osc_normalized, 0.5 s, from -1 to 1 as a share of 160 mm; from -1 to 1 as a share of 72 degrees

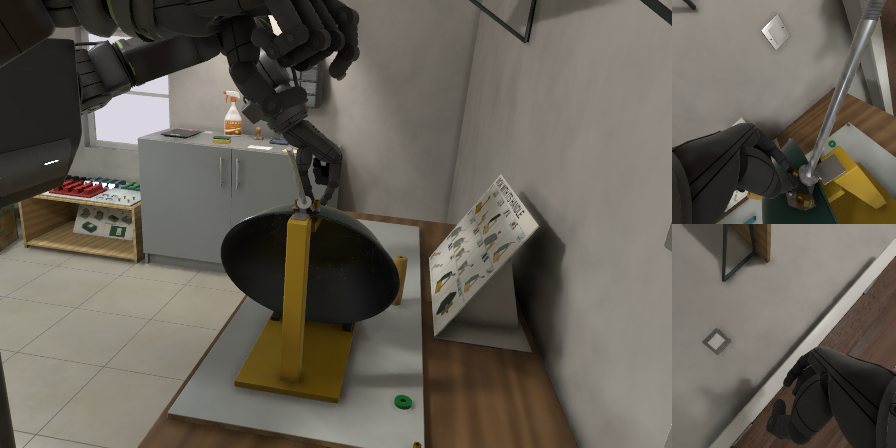R 601 -282 508, 64 0 -77, 77 0 64, 10, tips 14 23 90, 14 56 92, 5 36 62, -9 34 55, -18 33 50. L 537 100 319, 0 0 -100, -100 -7 0, 0, tips 12 -30 105, 13 -49 105, 5 -37 59, -8 -34 53, -18 -33 48. Base. Camera 661 -631 538, -12 94 -33, 99 15 8

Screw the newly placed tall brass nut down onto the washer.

[0.000, 0.003, 0.001, 0.000, 0.000, 0.000, 0.75, 0.000, 0.000, 0.000, 0.000, 0.000, 0.000, 0.000, 0.000, 0.000, 0.000, 0.000, 0.000, 0.000, 0.000, 0.000, 0.002, -0.003, -0.005, -0.004, 0.006, -0.421, 1.00, -0.002, -0.008, 0.001, 0.000, 0.000, 0.000, 0.000, -0.001, -0.010, 0.000, -0.006, -0.005, -0.001, -0.007, -0.007, 0.000, 0.000, 0.000]
